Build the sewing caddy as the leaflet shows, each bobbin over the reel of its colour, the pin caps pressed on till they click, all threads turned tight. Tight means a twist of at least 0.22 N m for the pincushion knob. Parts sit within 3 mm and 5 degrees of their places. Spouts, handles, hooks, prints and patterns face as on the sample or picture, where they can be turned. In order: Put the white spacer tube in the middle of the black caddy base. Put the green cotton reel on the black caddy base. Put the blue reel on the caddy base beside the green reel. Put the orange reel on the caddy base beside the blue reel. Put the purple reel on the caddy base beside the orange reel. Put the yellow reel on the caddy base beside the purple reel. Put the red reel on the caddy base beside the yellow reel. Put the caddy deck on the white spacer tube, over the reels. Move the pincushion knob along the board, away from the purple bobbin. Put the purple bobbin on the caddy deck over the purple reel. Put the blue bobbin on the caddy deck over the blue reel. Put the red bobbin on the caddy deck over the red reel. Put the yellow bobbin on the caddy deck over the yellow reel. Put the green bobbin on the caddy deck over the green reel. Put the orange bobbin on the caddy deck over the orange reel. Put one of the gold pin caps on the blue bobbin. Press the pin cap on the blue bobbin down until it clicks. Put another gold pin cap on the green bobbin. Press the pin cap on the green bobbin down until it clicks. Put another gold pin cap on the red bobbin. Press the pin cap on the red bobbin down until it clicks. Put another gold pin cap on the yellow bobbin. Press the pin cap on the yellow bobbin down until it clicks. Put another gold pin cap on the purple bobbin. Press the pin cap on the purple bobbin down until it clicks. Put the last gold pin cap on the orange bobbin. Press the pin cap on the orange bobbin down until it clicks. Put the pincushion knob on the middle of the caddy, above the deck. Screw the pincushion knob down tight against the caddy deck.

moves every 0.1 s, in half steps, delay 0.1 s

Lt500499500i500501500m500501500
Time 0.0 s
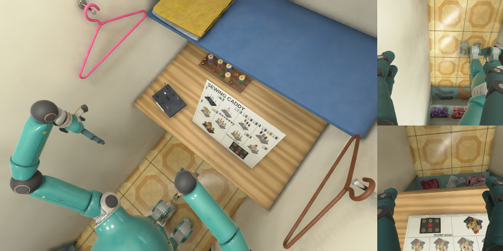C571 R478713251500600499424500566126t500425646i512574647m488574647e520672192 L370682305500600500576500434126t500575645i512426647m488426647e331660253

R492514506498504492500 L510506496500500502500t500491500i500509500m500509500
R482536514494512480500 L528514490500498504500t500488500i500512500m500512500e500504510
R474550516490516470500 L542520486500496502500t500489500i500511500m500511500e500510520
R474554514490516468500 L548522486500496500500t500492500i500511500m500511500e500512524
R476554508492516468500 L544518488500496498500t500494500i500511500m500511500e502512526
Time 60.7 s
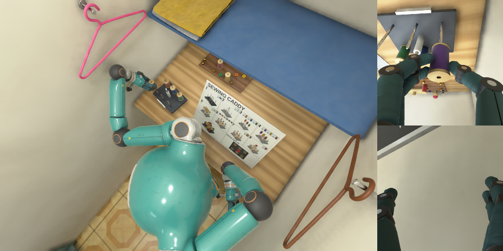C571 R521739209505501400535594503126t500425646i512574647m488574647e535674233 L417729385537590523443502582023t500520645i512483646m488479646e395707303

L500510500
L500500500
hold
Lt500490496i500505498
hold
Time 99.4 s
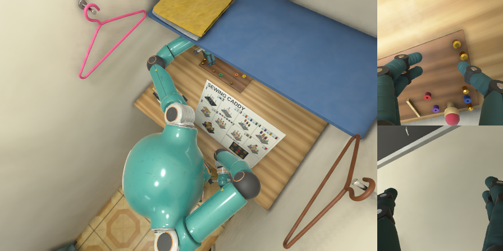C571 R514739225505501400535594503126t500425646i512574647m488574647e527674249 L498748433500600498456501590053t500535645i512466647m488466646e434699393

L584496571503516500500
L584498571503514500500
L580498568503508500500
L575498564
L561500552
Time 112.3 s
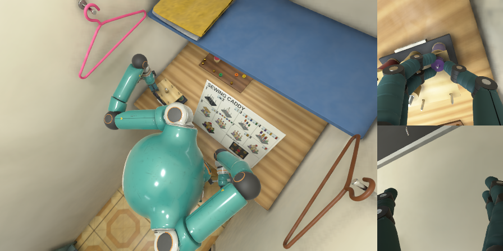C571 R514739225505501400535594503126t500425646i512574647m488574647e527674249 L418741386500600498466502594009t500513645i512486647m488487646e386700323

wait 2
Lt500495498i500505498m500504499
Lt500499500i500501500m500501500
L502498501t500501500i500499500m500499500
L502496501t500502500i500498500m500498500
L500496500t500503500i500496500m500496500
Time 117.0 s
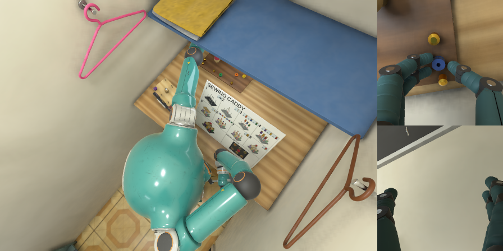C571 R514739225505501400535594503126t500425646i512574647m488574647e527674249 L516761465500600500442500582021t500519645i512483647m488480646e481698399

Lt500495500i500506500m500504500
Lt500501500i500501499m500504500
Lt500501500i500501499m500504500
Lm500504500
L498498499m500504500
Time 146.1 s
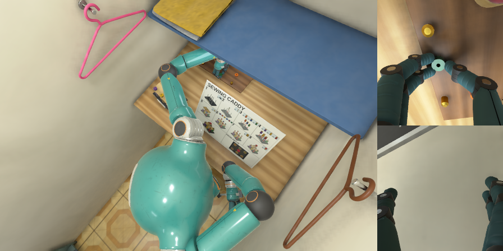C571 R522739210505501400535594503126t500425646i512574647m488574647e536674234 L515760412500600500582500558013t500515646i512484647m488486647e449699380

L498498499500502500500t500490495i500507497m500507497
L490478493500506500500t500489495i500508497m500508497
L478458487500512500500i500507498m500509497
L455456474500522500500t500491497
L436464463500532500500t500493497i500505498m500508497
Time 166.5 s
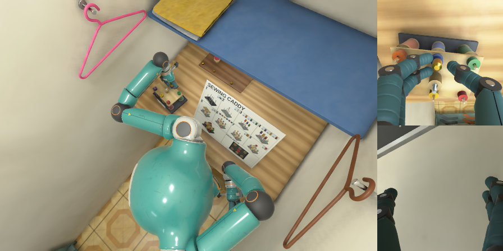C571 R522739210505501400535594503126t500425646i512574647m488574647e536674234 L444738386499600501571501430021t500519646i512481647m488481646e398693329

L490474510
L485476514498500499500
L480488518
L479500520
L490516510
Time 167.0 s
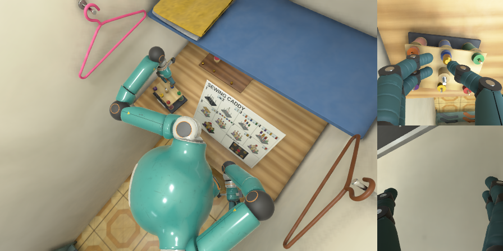C571 R522739210505501400535594503126t500425646i512574647m488574647e536674234 L441733389500600500571500430021t500519646i512482647m488481646e398690330

L502526501
L505526496
L502530497t500503501
Lt500505503
L499526502t500507504
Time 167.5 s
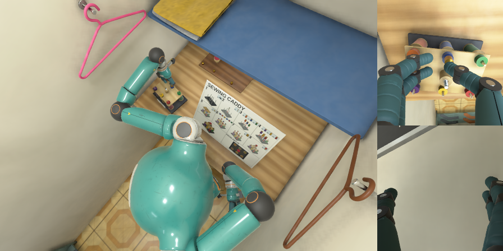C571 R523739209505501400535594503126t500425646i512574647m488574647e536674234 L440735389500600500571500429016t500514642i512482647m488481646e398691330

Lt500509505
Lt500510506
L498522503t500515506i500496500m500497500
L494510505t500517506
L493498507t500518506i500497500
L495488504t500517505
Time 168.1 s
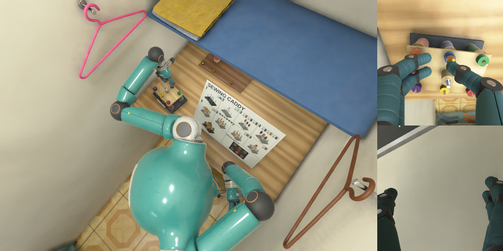C571 R522739210505501400535594503126t500425646i512574647m488574647e536675234 L439734390500600500571500430024t500519645i512479647m488479646e398690330

L505484503t500513503
L525494520502496501500t500497499e511502530
L546512539500490500500t500491497
L562526555500488500500t500491497
L571530562500486500500
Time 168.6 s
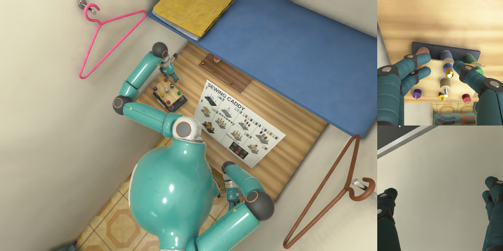C571 R522739210505501400535594503126t500425646i512574647m488574647e536674234 L446734397500600500574500433032t500527647i512478647m488478646e401690337

L575528564502484501500
L575528564502484501500t500499500
L573530566500486500500
L573530566501486498500e566518570
L575530564503486500500e567522561
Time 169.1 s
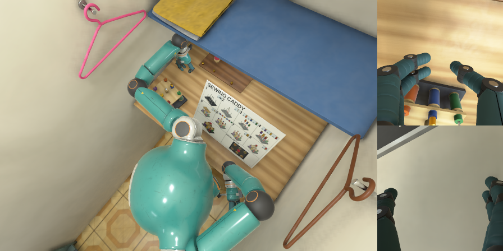C571 R522739210505501400535594503126t500425646i512574647m488574647e536674234 L464742413500600499582500443028t500524646i512478647m488478646e415692358

L575528564503484500500
L571528562500486500500
L565526557500488500500
L553520547503490500500
L538514534503492500500
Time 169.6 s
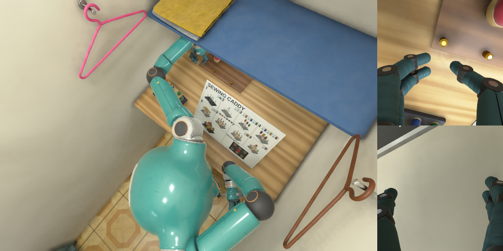C571 R523739210505501400535594503126t500425646i512574647m488574647e536674234 L485751431500600499589500455028t500523646i512478647m488478646e435696374

L519506515
L505502503
hold
hold
L500518500t500495500i500505500m500504500
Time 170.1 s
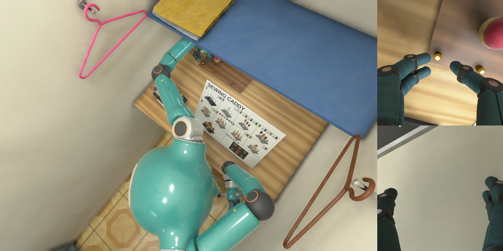C571 R522739210505501400535594503126t500425646i512574647m488574647e536674234 L488752434500600500590500457028t500523646i512478647m488478646e441697377

L500536500
L500538500t500495500i500505500m500504500
L500530500t500495500i500505500m500504500
L500518500t500495500i500505500m500504500
Lt500495500i500505500m500504500
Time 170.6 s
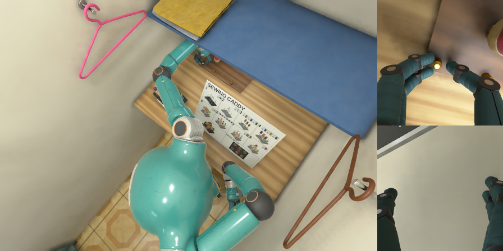C571 R522739210505501400535594503126t500425646i512574647m488574647e536674234 L488760434500600500590500457016t500517646i512484647m488483646e441700377

Lt500495500i500506500m500504500
Lt500495500i500506500m500504500
Lt500497500i500506500m500504500
Lt500499499i500502499m500501500
L498498499t500495498i500504498m500502499
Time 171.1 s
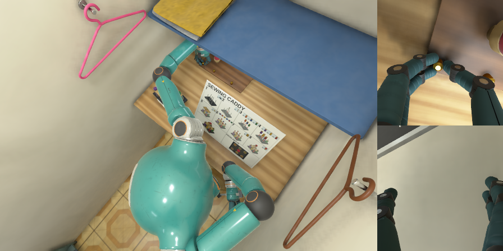C571 R522739210505501400535594503126t500425646i512574647m488574647e536674234 L488760434500600500590500457006t500512646i512490648m488488647e441700377

L494478491500498500500t500491496i500506497m500505498
L486456478t500489495i500508496m500507497e475488490
L472454453500498500500
L459462430500498500500i500508497m500507497
L452468418497496500500
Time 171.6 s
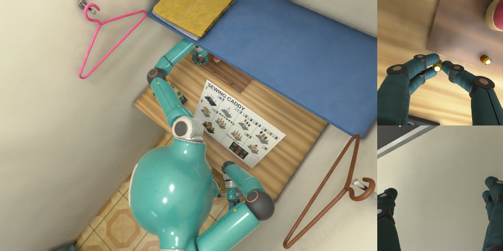C571 R523739210505501400535594503126t500425646i512574647m488574647e536675234 L484752427500600501591500459003t500510645i512491646m488488646e435698374

L452468415497496500500
L451468417498496499500
L451470417498496499500e434498437
L451470417
L452470415497496500500
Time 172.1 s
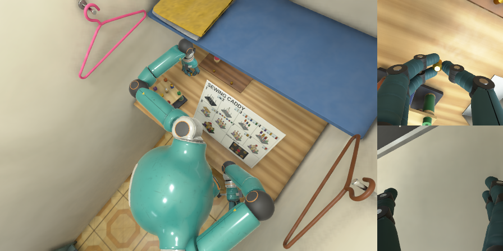C571 R522739210505501400535594503126t500425646i512574647m488574647e536674234 L471743404500600501592500462003t500510645i512491647m488489646e416695359

L451470417
L452470418497496500500
L453470421
L458474427500498500500
L468488444500498500500
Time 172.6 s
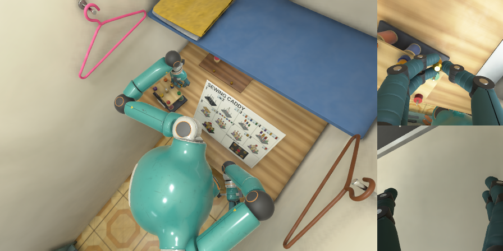C571 R522739210505501400535594503126t500425646i512574647m488574647e536674234 L458734382500600501594500465003t500510645i512491647m488489646e402691339

L481500465497498500500
L490504486
hold
hold
L501500498
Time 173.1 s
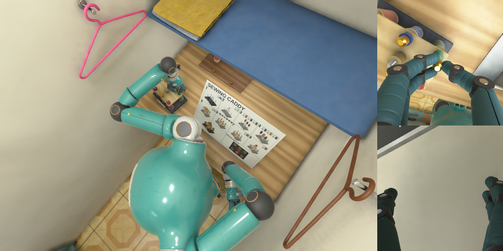C571 R522739210505501400535594503126t500425646i512574647m488574647e536674234 L454734375500600500594500466003t500510645i512491647m488489646e398691329

hold
L500500500
L499504502498500503500e503506509
L500510503498500506500
L502512504498500506500
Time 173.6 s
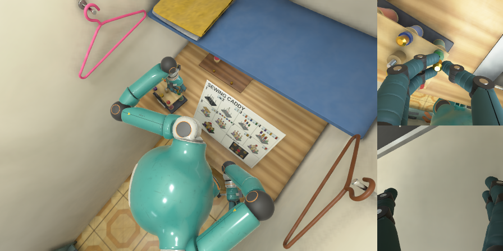C571 R522739210505501400535594503126t500425646i512574647m488574647e536674234 L454735375498600499594501466003t500510645i512491647m488489646e398691330

L502510501
L501508498
L500508500
L500508500
L500508500
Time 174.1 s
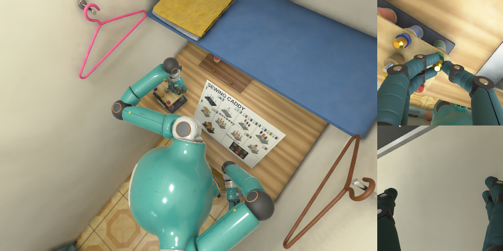C571 R522739210505501400535594503126t500425646i512574647m488574647e536674234 L454737375496600498594503466003t500510645i512491647m488489646e399692332

L500506500
hold
hold
hold
Lt500496499i500504499m500504499
Lt500499500i500501500m500501500
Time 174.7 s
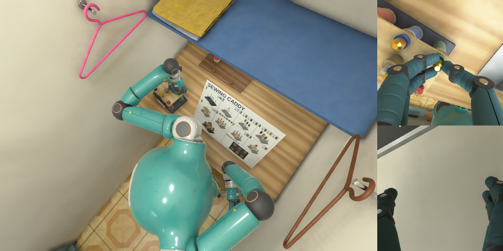C571 R522739210505501400535594503126t500425646i512574647m488574647e536674234 L454738375496600498594503466003t500510645i512491647m488489646e399693331

Lt500501500i500499500m500498500
Lt500502500i500497500m500497500
Lt500504499i500496499m500496499
Lt500507500i500492500m500493500
Li500493500
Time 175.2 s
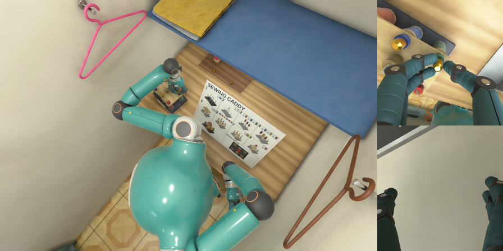C571 R522739210505501400535594503126t500425646i512574647m488574647e536674234 L454738375496600498594503466009t500513645i512488647m488486646e399693331

Lm500497500
Lt500502500i500498500
Lm500501500
L498494499
L497486500
L492478501501500498500
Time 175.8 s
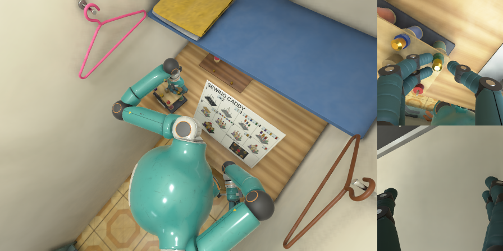C571 R522739210505501400535594503126t500425646i512574647m488574647e536674234 L454738375496600498594503466021t500519645i512481647m488481646e399693331

L484474506503500495500
L478480507503500492500
L473492508
L478506507
L493520503
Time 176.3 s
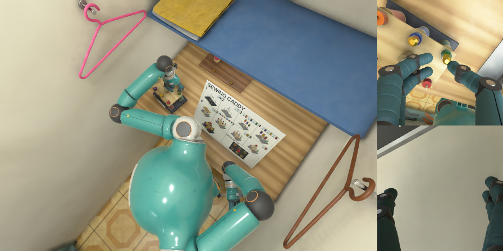C571 R522739210505501400535594503126t500425646i512574647m488574647e536674234 L450733376500600500594500466021t500519645i512481647m488482646e397691327

L506526499
L506528499
L503528500t500503502
L500526500t500505504
Lt500507505
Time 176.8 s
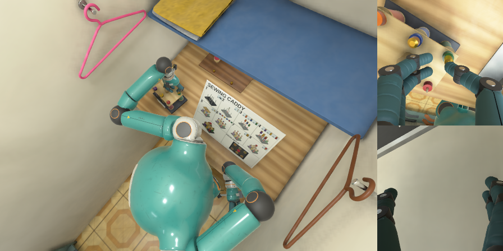C571 R523739209505501400535594503126t500425646i512574647m488574647e536674234 L450735376501600500594499466016t500515642i512481647m488482646e397693326

Lt500508505
Lt500510506
L496518502t500515506i500497500m500496501
L491504503t500517506
L491494503t500517505m500497500
L497484500t500515503
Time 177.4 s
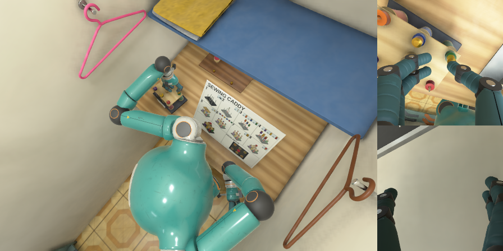C571 R522739210505501400535594503126t500425646i512574647m488574647e536675234 L448734377501600500594499466026t500522646i512479647m488479647e397692326

L516486509500494503500t500504500
L542498524500480503500t500494498
L562514536500470500500t500492498
L575522543500464500500t500494498e536510584
L582524540500462500500t500497499
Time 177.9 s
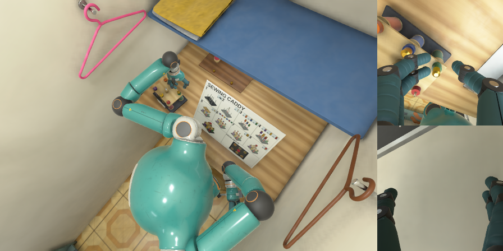C571 R522739210505501400535594503126t500425646i512574647m488574647e536674234 L458734383500600500598500482030t500526647i512478647m488478646e400690335

L588526532500462500500
L591528520500462500500
L593530506500462500500
L592530501500460500500
L592528498500460500500
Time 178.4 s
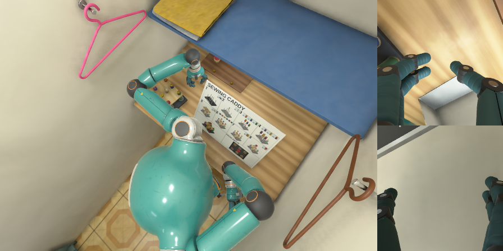C571 R522739210505501400535594503126t500425646i512574647m488574647e536674234 L480741389500600499599500514029t500524646i512478647m488478646e414693357

L592524501501462498500
L595522508501462498500
L595520515500460500500
L594516519500460500500
L592514522500462500500
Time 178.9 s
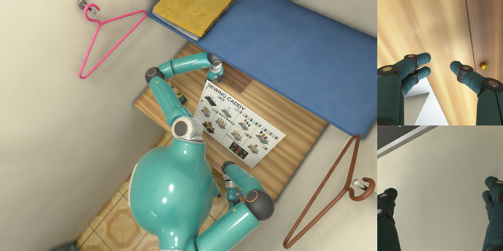C571 R522739210505501400535594503126t500425646i512574647m488574647e536674234 L506748391500600500587501549029t500524646i512478647m488478646e434695374

L589512526500462500500
L582510526501466498500
L567508520501472498500
L542506513501482498500
L518502505501492498500
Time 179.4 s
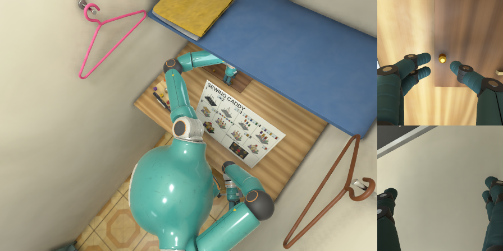C571 R523739210505501400535594503126t500425646i512574647m488574647e536674234 L530752397500600500566500575029t500524646i512478647m488478646e456694383

hold
L499500502500500500500
hold
hold
L500518500t500494500i500506500m500505500
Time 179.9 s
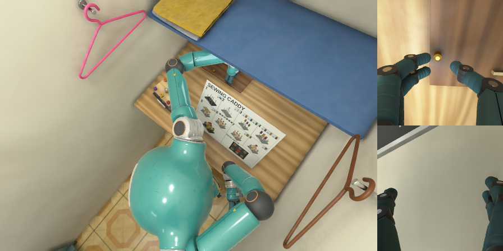C571 R522739210505501400535594503126t500425646i512574647m488574647e536674234 L531752398500600500564500577029t500524646i512478647m488478646e458694383

L500536500
L500538500t500494500i500506500m500505500
L500530500t500494500i500506500m500505500
L500518500t500494500i500506500m500505500
Lt500494500i500506500m500505500
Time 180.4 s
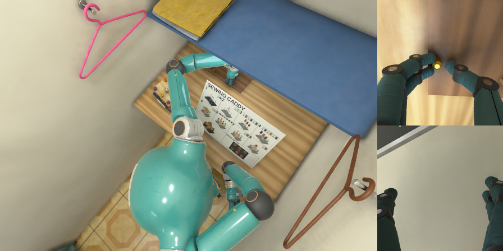C571 R522739210505501400535594503126t500425646i512574647m488574647e536674234 L531760398500600500564500577013t500515646i512486647m488484647e459696383

Lt500494500i500506500m500505500
Lt500499500i500506500m500505500
Lt500497498i500503498m500502499
Lt500493496i500505497m500504498
L497496500t500488495i500506497m500506497
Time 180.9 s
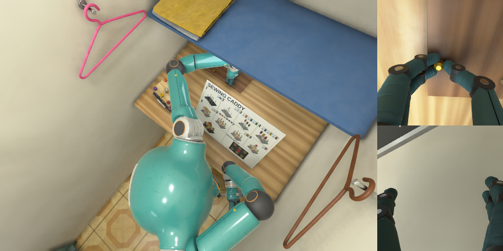C571 R522739210505501400535594503126t500425646i512574647m488574647e536674234 L531760398500600500564500577006t500512646i512491647m488488647e459697383

L486476495500494500500i500506497m500507497
L468454490500488500500m500508497
L439454479500478500500i500507497
L411464470500470500500
L398470468500466500500
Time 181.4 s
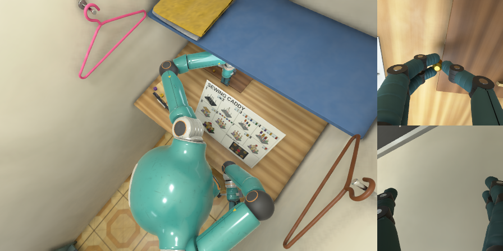C571 R523739210505501400535594503126t500425646i512574647m488574647e536674234 L521752395500600500554499584003t500510645i512491646m488488647e451695381

L398470468497464500500
L400470465497466500500
L401470463499466502500
L400468462499466502500e416500432
L401468460499466502500
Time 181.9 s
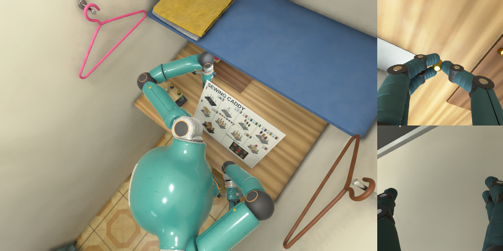C571 R522739210505501400535594503126t500425646i512574647m488574647e536674234 L496744386501600500527499596003t500510645i512491646m488488647e425695367

L404468460499466502500
L404468460497464500500
L401470460497464500500
L400474462499466502500
L400478462499466502500
